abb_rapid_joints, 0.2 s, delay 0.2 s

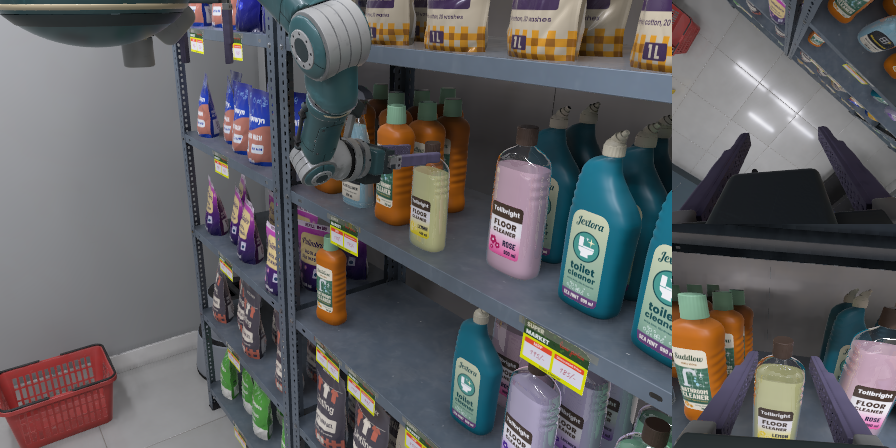R joints -50 46 -15 101 -80 -72 -40, 195 -460 1398, 76 -64 -10, -64 -77 0, 60. L joints 96 3 -87 91 96 -93 88, 294 -34 1546, 0 0 -100, 0 -100 0, 80. Torso joints 1114. Camera -786 -523 1647, 91 20 -36, 21 -98 0
T_ROB_R: MoveAbsJ [-49.8,46.4,-15.3,101.0,-79.9,-72.0,-39.6], vmax, fine, tool0;
T_ROB_R: g_MoveTo 60.3;
T_ROB_L: MoveAbsJ [95.7,3.0,-86.9,90.5,95.7,-93.4,88.0], vmax, fine, tool0;
T_ROB_L: g_MoveTo 80.0;
Set_torso [1113.6];

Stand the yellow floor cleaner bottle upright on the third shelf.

T_ROB_R: MoveAbsJ [-43.3,49.5,-13.0,96.0,-74.6,-65.1,-39.6], vmax, fine, tool0;
T_ROB_R: g_MoveTo 60.0;
